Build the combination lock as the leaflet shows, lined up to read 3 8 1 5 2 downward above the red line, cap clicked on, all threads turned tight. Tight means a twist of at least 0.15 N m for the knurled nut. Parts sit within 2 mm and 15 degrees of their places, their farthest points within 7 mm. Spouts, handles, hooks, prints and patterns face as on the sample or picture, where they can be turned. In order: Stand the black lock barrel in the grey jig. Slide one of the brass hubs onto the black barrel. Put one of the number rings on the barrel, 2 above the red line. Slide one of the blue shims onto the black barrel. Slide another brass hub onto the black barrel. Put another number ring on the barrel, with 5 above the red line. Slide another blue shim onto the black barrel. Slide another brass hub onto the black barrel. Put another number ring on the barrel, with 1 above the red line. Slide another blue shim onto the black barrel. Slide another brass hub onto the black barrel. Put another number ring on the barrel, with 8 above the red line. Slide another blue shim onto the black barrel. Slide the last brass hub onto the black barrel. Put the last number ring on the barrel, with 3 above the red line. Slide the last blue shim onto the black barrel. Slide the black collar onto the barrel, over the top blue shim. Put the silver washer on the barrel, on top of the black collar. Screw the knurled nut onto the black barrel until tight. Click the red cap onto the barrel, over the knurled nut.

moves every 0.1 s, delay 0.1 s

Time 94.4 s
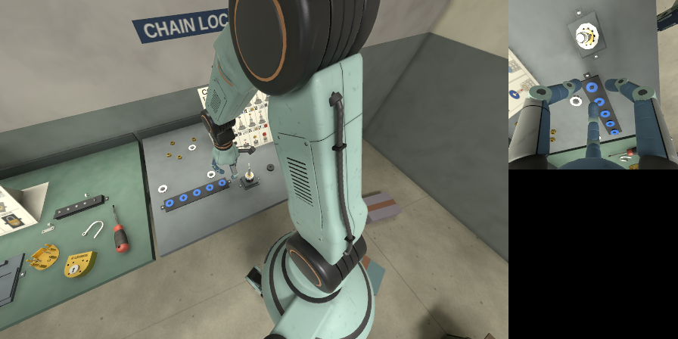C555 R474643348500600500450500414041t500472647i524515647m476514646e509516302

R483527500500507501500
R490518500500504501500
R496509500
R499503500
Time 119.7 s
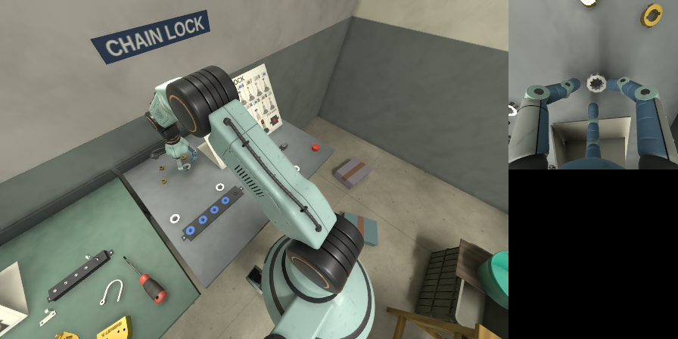C555 R423658371500600500487500599046t500469646i527516646m473515647e477550323

R500500500500500500500
hold
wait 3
R497506502
R494512503
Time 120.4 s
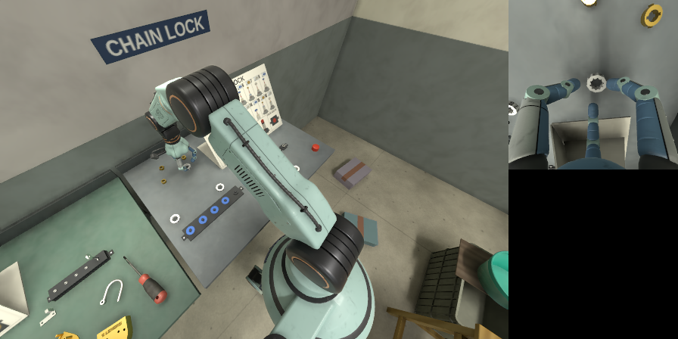C555 R422658371500600500487500599046t500469646i527516646m473515647e477551323

R496513502
R499512501
R500507500
hold
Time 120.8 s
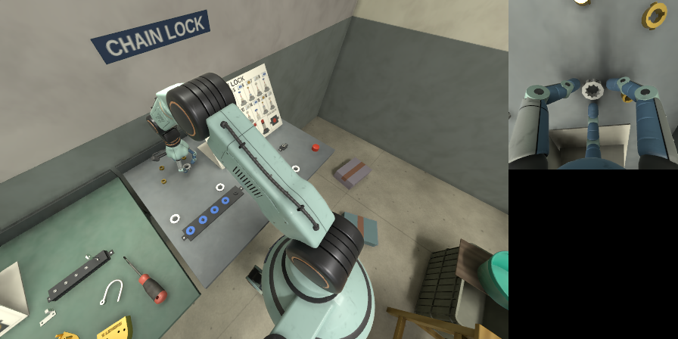C555 R421663372500600500487500599046t500469646i527516646m473515647e475554324

hold
hold
Rt500504500i496498500m505497500
hold
Rt500504500i496498500
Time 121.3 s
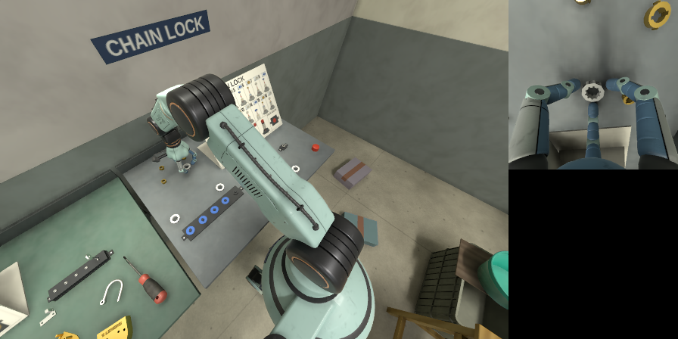C555 R421663372500600500487500599040t500472646i524515646m476514647e475554324

Rt500504500i496497500m505497500
Rt500504500i496497500m505497500
Rt500504500m505497500
Rt500501500i499500500m502499499
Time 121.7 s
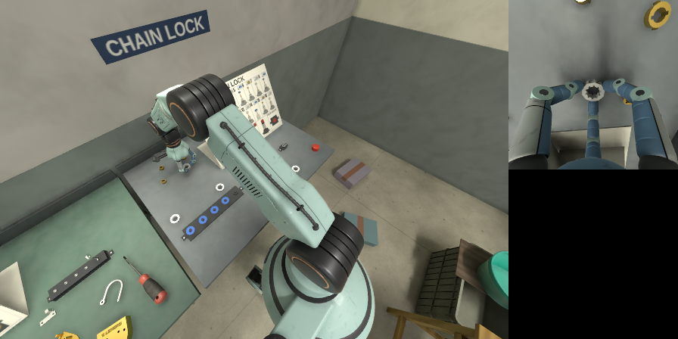C555 R421663372500600500487500599033t500475647i521512647m480512648e475554324

Rt500506498i492496497m509495496
Rt500512495i485492493m515490492
Rt500516493i481489490m520488489
hold
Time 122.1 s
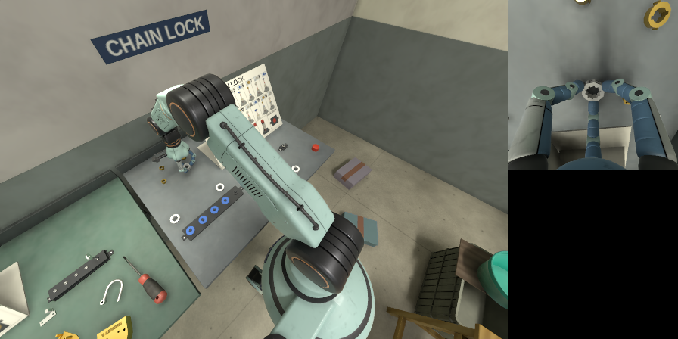C555 R421663372500600500487500599030t500476646i520511646m481511647e475554324

hold
R500491500
R502481499m519488489
R512474493
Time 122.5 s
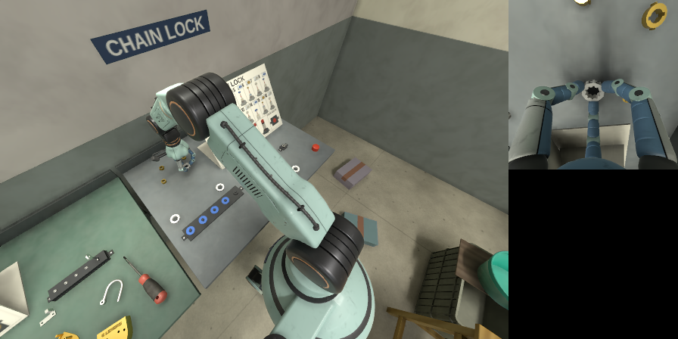C555 R421659372500600500487500599030t500476646i520511646m481511647e477552323

R524472486
R535472482
R542475480
R546478482499499500500
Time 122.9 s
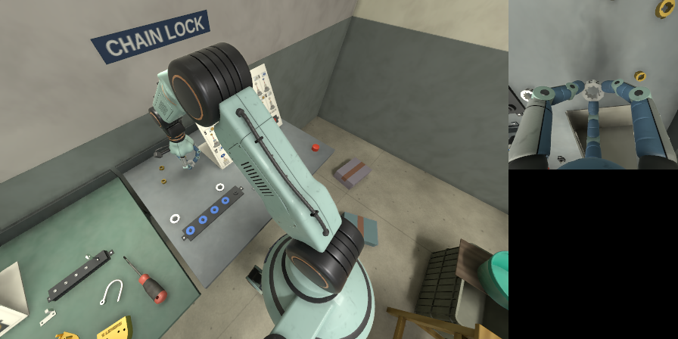C555 R433649365499600501487499599030t500476646i520511646m481511646e483540319

R549480484499497499500
R552480486499496499500i483491491m518487489
R554480488499496499500
R555481490500496499500
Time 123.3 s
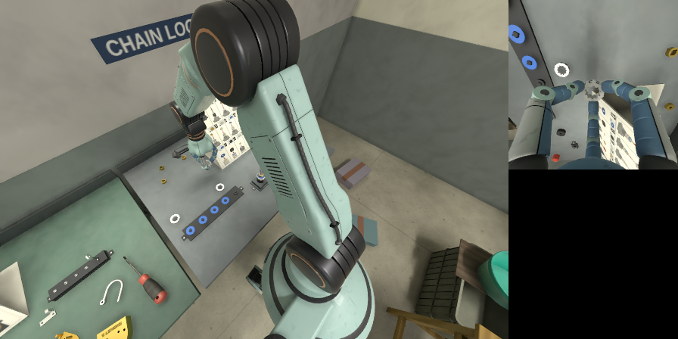C555 R455640358499600500482500598029t500476646i520511646m481511646e498524310

R556482490500495499500
R556482491499494499500
R556483493499494499500
R557484493499494499500
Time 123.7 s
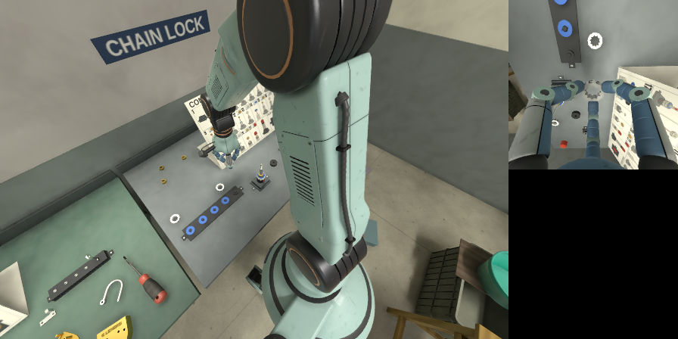C555 R482632354499600500474500596029t500476646i519511646m481511646e516513298

R556485493500494499500
R549489495500494499500
R541495496499495499500
R527508498499497499500
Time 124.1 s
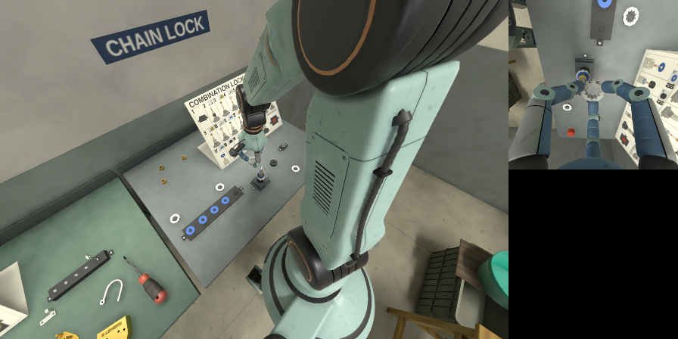C555 R501627351499600500466499594029t500476646i519511646m481511646e523509290

R515518499500498499500
R505520500
R501516500
R500509500
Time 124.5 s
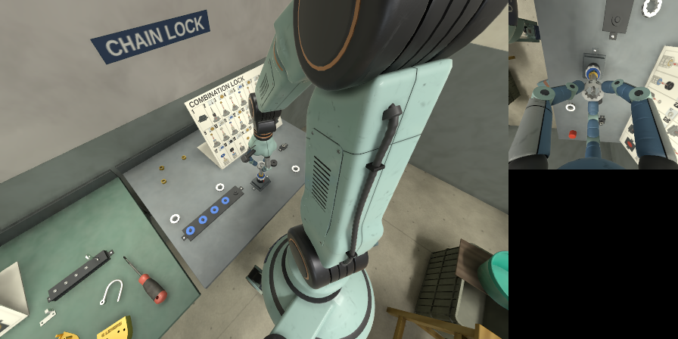C555 R507635351500600500464500593029t500476646i519511646m481511646e523510293

hold
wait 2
Rt500515493i484491492m518487490
hold
hold
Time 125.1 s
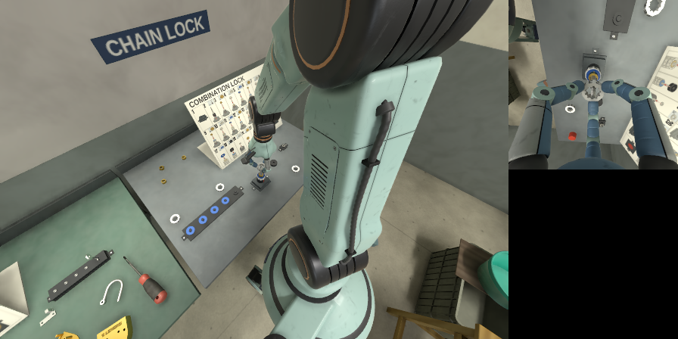C555 R507635351500600500464500593029t500476646i519511646m481511646e523510294

R502508502494501505500
R504516503489502510500
R504520505489502511500
R502521503493501508500
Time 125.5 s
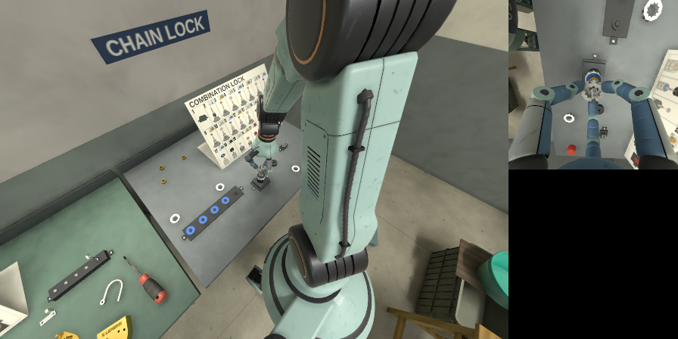C555 R508640351490599490465506594029t500476646i519511646m481511646e523512300

R501517500497501503500
R500511499
R498506498500500500500
R497503497
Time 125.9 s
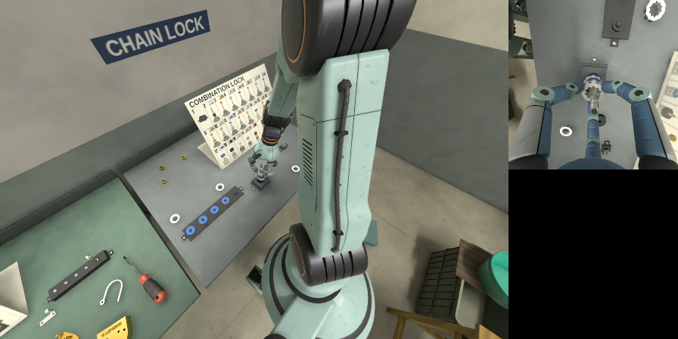C555 R508646351485598485466509594029t500476646i519511646m481511646e522516310

R497502497504500496500
R498502498508500492500
R498502497509500491500
R498502499509500491500
